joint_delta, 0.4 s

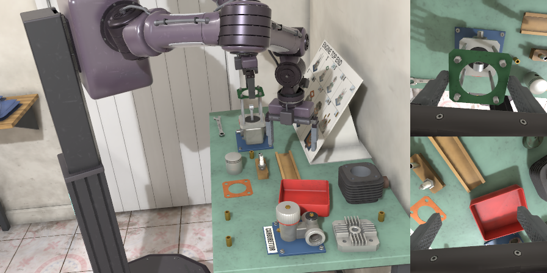R joints 107 64 -126 109 -68 0 95, 426 -322 149, 0 0 -100, 61 -79 0, 110. L joints 103 7 -113 87 -69 14 147, 473 -13 195, 0 0 -100, -40 -91 0, 86. Torso joints 811. Base. Camera -161 -1216 755, 31 83 -47, 91 -41 -11

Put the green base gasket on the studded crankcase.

L477496489490513482496499
